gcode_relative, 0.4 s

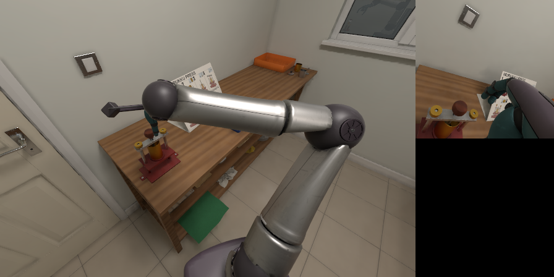R 488 195 316, 27 12 -96, 96 9 28, 71, tips 15 4 124, 24 90 125, 6 89 125, -10 40 66, -21 39 60. Base. Camera 22 132 649, 71 -19 -68, -26 -97 0

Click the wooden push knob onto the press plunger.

M2
